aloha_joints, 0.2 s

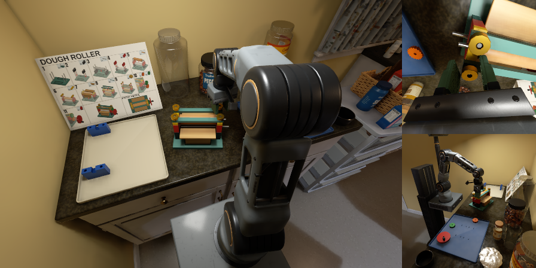R joints 12 10 105 0 65 162, 460 -88 146, 0 0 -100, -9 100 0, 37. Torso joints 520. Base. Camera 12 142 602, 59 -20 -78, -32 -95 0
[0.218, 0.174, 1.840, 0.000, 1.130, 2.834, 0.39, 0.520, 0.000, 0.000, 0.000]

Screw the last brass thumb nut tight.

[0.213, 0.191, 1.815, 0.000, 1.137, 2.730, 0.39, 0.520, 0.000, 0.000, 0.000]
